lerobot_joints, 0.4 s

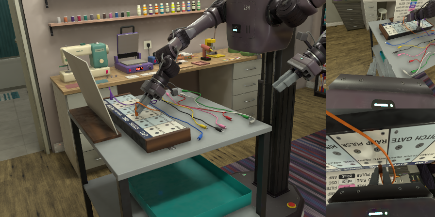R joints 66 1 -74 56 -35 -55 104, 710 60 80, 72 0 -70, 1 100 1, 10. L joints 36 132 -75 124 5 29 -95, 379 454 197, 68 -36 -63, -45 -89 3, 20. Torso joints 785. Base. Camera 1155 1142 491, -43 -84 -33, -88 48 -6
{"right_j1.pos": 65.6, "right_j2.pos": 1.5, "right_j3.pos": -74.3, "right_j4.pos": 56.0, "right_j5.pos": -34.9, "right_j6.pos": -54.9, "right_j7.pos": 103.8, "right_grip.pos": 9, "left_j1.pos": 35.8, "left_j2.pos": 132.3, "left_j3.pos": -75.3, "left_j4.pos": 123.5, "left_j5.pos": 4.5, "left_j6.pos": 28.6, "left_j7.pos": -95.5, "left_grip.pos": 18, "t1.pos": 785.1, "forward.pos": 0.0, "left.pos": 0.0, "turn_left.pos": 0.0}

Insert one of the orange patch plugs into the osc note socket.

{"right_j1.pos": 65.1, "right_j2.pos": 1.0, "right_j3.pos": -75.5, "right_j4.pos": 54.5, "right_j5.pos": -33.2, "right_j6.pos": -53.9, "right_j7.pos": 103.2, "right_grip.pos": 0, "left_j1.pos": 35.7, "left_j2.pos": 132.0, "left_j3.pos": -74.9, "left_j4.pos": 123.3, "left_j5.pos": 4.3, "left_j6.pos": 28.6, "left_j7.pos": -95.4, "left_grip.pos": 18, "t1.pos": 784.8, "forward.pos": 0.1, "left.pos": 0.0, "turn_left.pos": 0.0}
